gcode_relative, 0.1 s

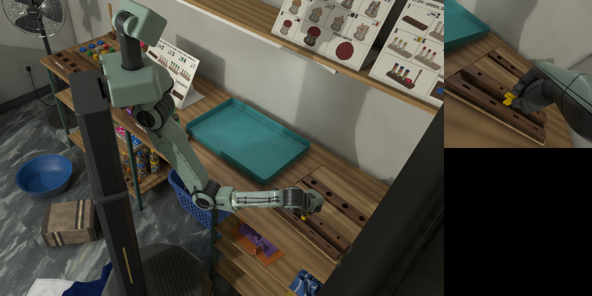R 612 -266 112, 11 4 -99, 94 33 11, 0, tips 19 46 149, 31 64 150, 8 65 150, -13 52 67. Base. Camera -116 -1086 1400, 28 68 -68, 93 -36 3

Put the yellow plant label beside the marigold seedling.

G91 G1 X-5.3 Y21.8 Z2.9 A0.2 B-0.4 C0.2 S0.0
